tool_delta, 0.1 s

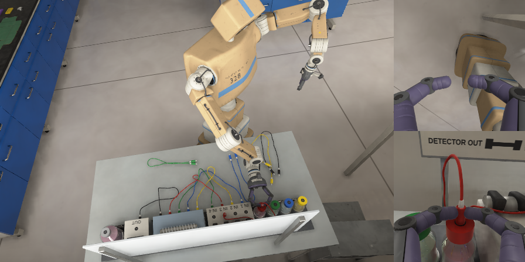R 207 1176 342, 12 2 -99, -99 0 -12, 6, tips 0 -10 129, 0 13 130. L 528 1140 1061, -12 99 6, -44 0 -90, 21, tips 0 19 130, 0 -19 131. Base. Camera 1312, -7 83 56, 100 9 0

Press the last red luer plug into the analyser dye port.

R499500500500500500506t500496500i500504500 L500500500500500500501t500500500i500500500 B500500500
